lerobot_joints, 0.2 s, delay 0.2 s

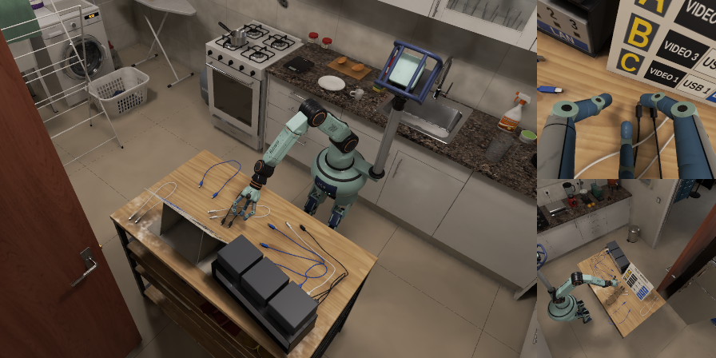R joints 19 32 105 106 17 -20, 624 -157 108, 68 3 -73, -10 -99 -13, 46, tips 0 -31 146, 26 15 146, -27 15 147. Torso joints 291. Base. Camera 1499 601 1574, -57 -40 -72, -62 78 6
{"j1.pos": 19.3, "j2.pos": 32.3, "j3.pos": 104.6, "j4.pos": 106.0, "j5.pos": 16.8, "j6.pos": -20.0, "grip.pos": 32, "thumb_x.pos": 0.0, "thumb_y.pos": -31.3, "thumb_z.pos": 146.3, "index_x.pos": 26.0, "index_y.pos": 15.0, "index_z.pos": 146.4, "middle_x.pos": -26.8, "middle_y.pos": 15.5, "middle_z.pos": 146.6, "t1.pos": 290.8, "forward.pos": 0.0, "left.pos": 0.0, "turn_left.pos": 0.0}

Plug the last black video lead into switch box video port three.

{"j1.pos": 28.2, "j2.pos": 38.8, "j3.pos": 100.8, "j4.pos": 102.7, "j5.pos": 24.1, "j6.pos": -33.9, "grip.pos": 32, "thumb_x.pos": 0.0, "thumb_y.pos": -32.0, "thumb_z.pos": 147.1, "index_x.pos": 26.3, "index_y.pos": 15.2, "index_z.pos": 146.5, "middle_x.pos": -26.7, "middle_y.pos": 15.2, "middle_z.pos": 146.7, "t1.pos": 290.8, "forward.pos": 0.1, "left.pos": 0.0, "turn_left.pos": 0.0}
